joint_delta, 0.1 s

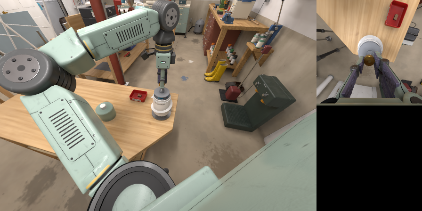R joints -25 116 72 103 60 100 -147, 588 -242 241, 0 1 -100, 88 -47 0, 26. Torso joints 581. Base. Camera 226 -36 548, 59 -30 -75, -45 -89 0

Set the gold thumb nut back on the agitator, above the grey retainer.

R498491508515512486489496 B500500500
